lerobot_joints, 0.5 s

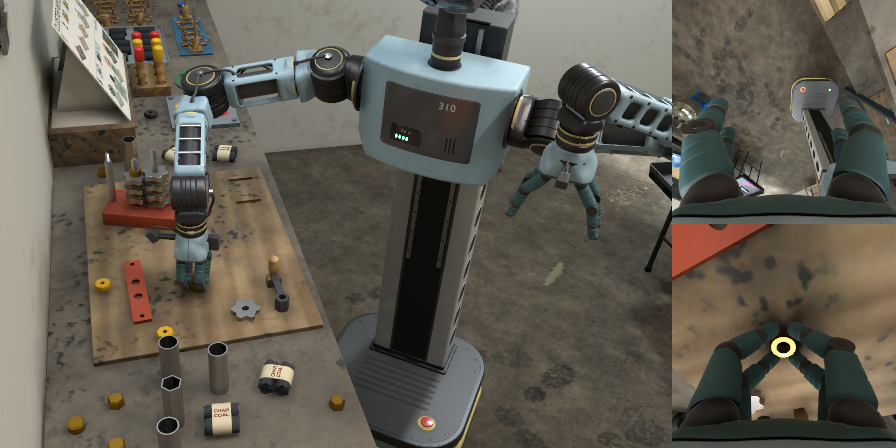R joints 64 68 -78 98 -102 80 10, 462 -352 29, 0 0 -100, -93 -36 0, 7, tips 19 -12 131, 19 11 131, -19 13 131, -19 -12 131. L joints 139 66 -105 109 -61 112 -44, 377 294 364, 0 0 -100, 0 -100 0, 112, tips 19 66 131, 19 -66 131, -19 -66 131, -19 66 131. Torso joints 643. Base. Camera 1447 324 1051, -75 -29 -59, -40 92 6
{"right_j1.pos": 64.0, "right_j2.pos": 67.7, "right_j3.pos": -77.6, "right_j4.pos": 98.2, "right_j5.pos": -101.5, "right_j6.pos": 79.7, "right_j7.pos": 9.7, "right_grip.pos": 7, "right_thumb_x.pos": 18.8, "right_thumb_y.pos": -12.1, "right_thumb_z.pos": 131.2, "right_index_x.pos": 18.6, "right_index_y.pos": 11.4, "right_index_z.pos": 131.3, "right_middle_x.pos": -18.6, "right_middle_y.pos": 12.9, "right_middle_z.pos": 130.8, "right_ring_x.pos": -18.6, "right_ring_y.pos": -12.3, "right_ring_z.pos": 131.2, "left_j1.pos": 138.8, "left_j2.pos": 66.4, "left_j3.pos": -104.5, "left_j4.pos": 109.2, "left_j5.pos": -61.0, "left_j6.pos": 112.0, "left_j7.pos": -43.9, "left_grip.pos": 100, "left_thumb_x.pos": 18.6, "left_thumb_y.pos": 66.1, "left_thumb_z.pos": 131.0, "left_index_x.pos": 18.6, "left_index_y.pos": -66.1, "left_index_z.pos": 131.1, "left_middle_x.pos": -18.6, "left_middle_y.pos": -66.1, "left_middle_z.pos": 131.1, "left_ring_x.pos": -18.6, "left_ring_y.pos": 66.1, "left_ring_z.pos": 131.0, "t1.pos": 643.0, "forward.pos": 0.0, "left.pos": 0.0, "turn_left.pos": 0.0}

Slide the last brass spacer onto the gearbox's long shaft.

{"right_j1.pos": 63.9, "right_j2.pos": 67.7, "right_j3.pos": -77.7, "right_j4.pos": 98.2, "right_j5.pos": -101.7, "right_j6.pos": 79.5, "right_j7.pos": 9.7, "right_grip.pos": 0, "right_thumb_x.pos": 18.9, "right_thumb_y.pos": -4.4, "right_thumb_z.pos": 131.2, "right_index_x.pos": 18.6, "right_index_y.pos": 6.3, "right_index_z.pos": 131.5, "right_middle_x.pos": -18.6, "right_middle_y.pos": 5.0, "right_middle_z.pos": 131.0, "right_ring_x.pos": -18.6, "right_ring_y.pos": -11.3, "right_ring_z.pos": 131.4, "left_j1.pos": 138.8, "left_j2.pos": 66.4, "left_j3.pos": -104.5, "left_j4.pos": 109.2, "left_j5.pos": -61.0, "left_j6.pos": 112.0, "left_j7.pos": -43.9, "left_grip.pos": 100, "left_thumb_x.pos": 18.6, "left_thumb_y.pos": 66.1, "left_thumb_z.pos": 131.0, "left_index_x.pos": 18.6, "left_index_y.pos": -66.1, "left_index_z.pos": 131.1, "left_middle_x.pos": -18.6, "left_middle_y.pos": -66.1, "left_middle_z.pos": 131.1, "left_ring_x.pos": -18.6, "left_ring_y.pos": 66.1, "left_ring_z.pos": 131.0, "t1.pos": 642.9, "forward.pos": 0.1, "left.pos": 0.1, "turn_left.pos": 0.0}
